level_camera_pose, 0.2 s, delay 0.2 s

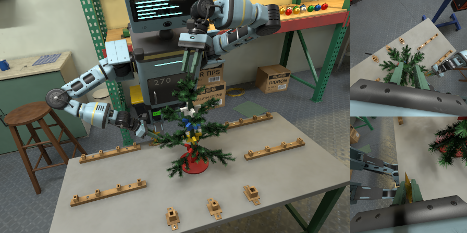R -175 710 878, 69 70 17, 24 0 -97, 15. L 26 275 712, -29 86 -41, -81 0 59, 29. Base. Camera 769, -5 56 83, 100 9 0
R456678469569570517524500403015 L506569428471586459419500559029 B500500500

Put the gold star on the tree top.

R455670467568571517525500403000 L508562428469586460421500562029
